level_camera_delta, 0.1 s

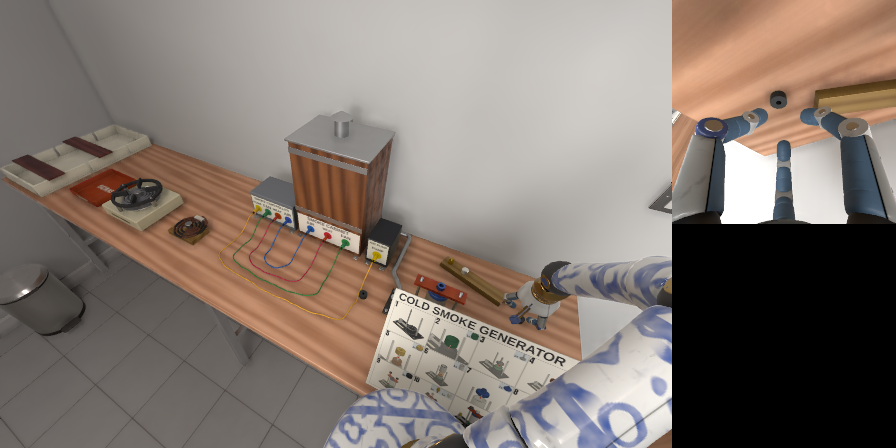R 544 735 426, 24 94 26, -9 -24 97, 43, tips 0 -30 147, 26 15 146, -25 14 147. Base. Camera 1609, 0 69 73, 100 0 0

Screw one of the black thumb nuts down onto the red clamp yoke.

R508509500498497499501t500500500i500500500m500500500 B500500500
